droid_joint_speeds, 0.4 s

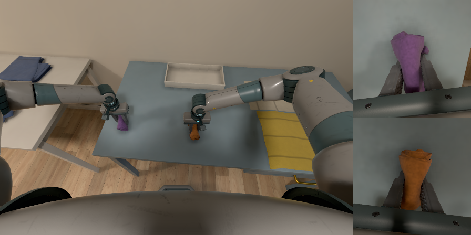R joints 72 25 -114 103 -115 64 -94, 497 -99 834, 0 0 -100, -2 100 0, 28. L joints 73 47 -112 96 72 -58 61, 553 321 834, 0 1 -100, -7 100 1, 31. Torso joints 871. Base. Head 0 58. Camera 125 1 1581, 53 0 -85, 0 -100 0

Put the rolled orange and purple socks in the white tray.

[0.09, 0.04, 0.03, 0.12, 0.06, 0.07, 0.03, 0.79, 0.08, 0.06, 0.03, 0.12, 0.03, -0.09, 0.02, 0.77, 0.000, 0.000, 0.000, 0.000, 0.00, 0.00]
